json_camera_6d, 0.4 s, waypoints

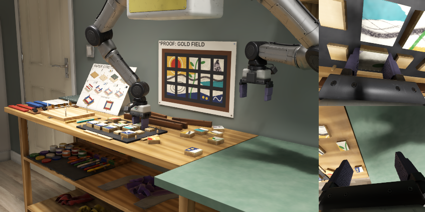R 372 -40 1390, 0 98 19, 72 14 -68, 94. L -91 93 1715, 0 98 19, -72 -13 68, 49. Base. Camera 446, 0 -98 -19
{"right": {"position": [0.372, -0.040, 1.390], "rotation": [0.691, -0.137, 0.710, 0.723, 0.137, -0.677], "gripper": 0.094}, "left": {"position": [-0.091, 0.093, 1.715], "rotation": [-0.697, 0.135, -0.705, -0.717, -0.131, 0.684], "gripper": 0.049}, "base": [0.000, 0.000, 0.000]}

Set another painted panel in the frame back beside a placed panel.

{"right": {"position": [0.372, -0.040, 1.390], "rotation": [0.691, -0.137, 0.710, 0.723, 0.137, -0.677], "gripper": 0.094}, "left": {"position": [-0.091, 0.093, 1.715], "rotation": [-0.697, 0.131, -0.705, -0.717, -0.139, 0.683], "gripper": 0.064}, "base": [0.000, 0.000, 0.000]}
